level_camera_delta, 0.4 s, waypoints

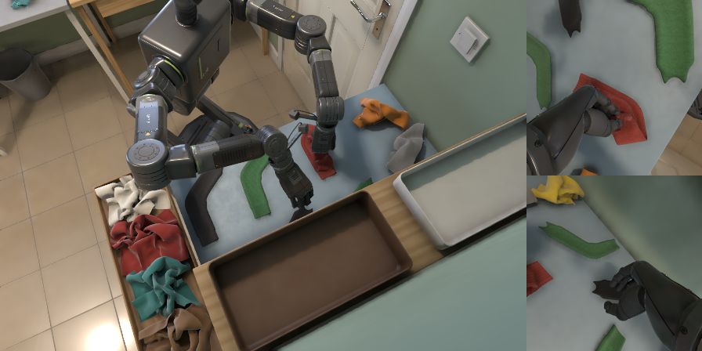R 80 935 347, 0 100 0, 66 0 -75, 30, tips 15 24 124, 21 70 125, 4 69 125, -12 70 122, -27 72 109. L 157 1011 572, 4 82 57, 5 -57 82, 0, tips 16 -40 124, 21 -56 127, 4 -53 125, -13 -54 122, -29 -55 110. Base. Camera 1043, -3 92 40, 100 3 0

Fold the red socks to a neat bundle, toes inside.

R500500500500500500501t500500500i500500500m500500500r500500500l500500500 L500500500500500500523t499512500i500490499m500487501r500488500l501488500 B500500500
